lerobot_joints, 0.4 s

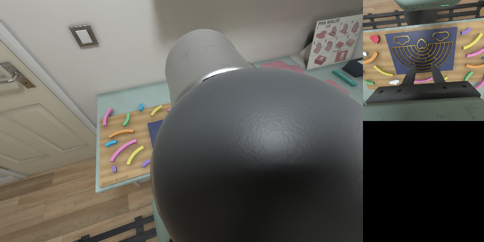R joints 57 -17 49 132 15 60 -16, 336 5 1010, 0 0 -100, 0 100 0, 40. Torso joints 462. Base. Head -17 55. Camera 1 129 1463, 55 -17 -82, -30 -96 0
{"j1.pos": 56.6, "j2.pos": -16.8, "j3.pos": 49.2, "j4.pos": 132.2, "j5.pos": 14.7, "j6.pos": 59.7, "j7.pos": -16.2, "grip.pos": 36, "t1.pos": 462.1, "forward.pos": 0.0, "left.pos": 0.0, "turn_left.pos": 0.0, "pan.pos": -17.2, "tilt.pos": 55.2}

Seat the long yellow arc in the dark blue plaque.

{"j1.pos": 56.5, "j2.pos": -16.7, "j3.pos": 49.3, "j4.pos": 132.3, "j5.pos": 14.7, "j6.pos": 59.5, "j7.pos": -16.1, "grip.pos": 36, "t1.pos": 418.4, "forward.pos": 0.1, "left.pos": -0.1, "turn_left.pos": 0.0, "pan.pos": -17.3, "tilt.pos": 55.2}
